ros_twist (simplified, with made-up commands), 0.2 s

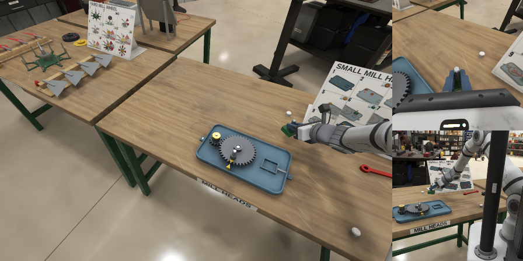R 532 538 97, 12 81 -57, 99 -15 0, 13. Base. Head 65 49. Camera -43 221 669, 28 60 -75, 91 -42 0

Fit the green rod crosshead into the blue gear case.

twist: {linear: {x: -0.096, y: -0.102, z: 0.012}, angular: {x: -0.01, y: 0.00, z: 0.49}}
gripper: {position: 0.000}
cmd_vel: {linear: {x: 0.000, y: 0.000}, angular: {z: 0.00}}
head: {pan: 0.00, tilt: 0.00}
